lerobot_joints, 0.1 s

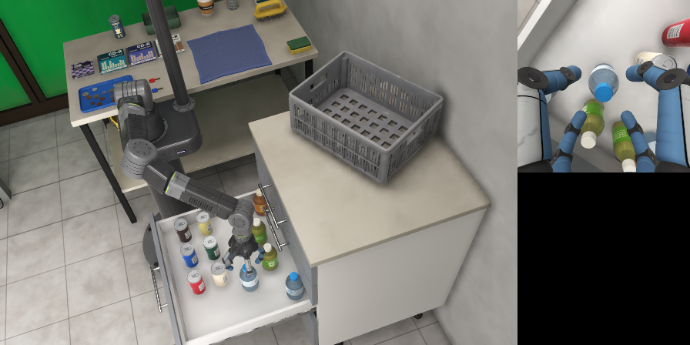R joints 10 83 61 71 96 -68 59, 598 197 172, 12 -13 -98, -99 0 -12, 78, tips 0 -47 146, 47 0 146, 0 47 146, -47 0 146. Camera 1464 132 1691, -63 12 -77, 30 95 -10
{"j1.pos": 10.4, "j2.pos": 83.4, "j3.pos": 61.2, "j4.pos": 70.9, "j5.pos": 96.4, "j6.pos": -67.9, "j7.pos": 59.4, "grip.pos": 52, "thumb_x.pos": 0.0, "thumb_y.pos": -47.4, "thumb_z.pos": 146.4, "index_x.pos": 47.0, "index_y.pos": 0.0, "index_z.pos": 146.2, "middle_x.pos": 0.0, "middle_y.pos": 47.0, "middle_z.pos": 146.2, "ring_x.pos": -47.0, "ring_y.pos": 0.0, "ring_z.pos": 146.2}

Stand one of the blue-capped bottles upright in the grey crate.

{"j1.pos": 9.0, "j2.pos": 86.2, "j3.pos": 59.5, "j4.pos": 68.9, "j5.pos": 95.0, "j6.pos": -65.7, "j7.pos": 59.9, "grip.pos": 52, "thumb_x.pos": 0.0, "thumb_y.pos": -47.0, "thumb_z.pos": 146.4, "index_x.pos": 47.4, "index_y.pos": 0.0, "index_z.pos": 146.3, "middle_x.pos": 0.0, "middle_y.pos": 47.4, "middle_z.pos": 146.3, "ring_x.pos": -47.4, "ring_y.pos": 0.0, "ring_z.pos": 146.3}
